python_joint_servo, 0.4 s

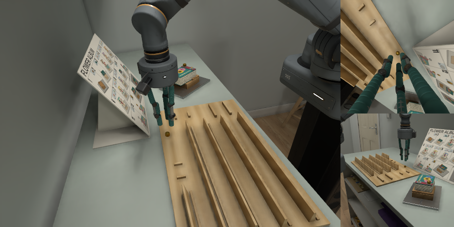R joints -52 69 42 83 -18 65 48, 566 -2 75, -1 -1 -100, 99 14 -1, 26. Torso joints 748. Camera 606 514 461, -9 -81 -58, -98 17 -9
arm.servo_j([-0.911, 1.205, 0.735, 1.441, -0.319, 1.136, 0.832])
arm.gripper.move(0.026)
torso.move(0.748)

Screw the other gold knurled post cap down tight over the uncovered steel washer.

arm.servo_j([-0.934, 1.236, 0.779, 1.463, -0.282, 1.045, 0.853])
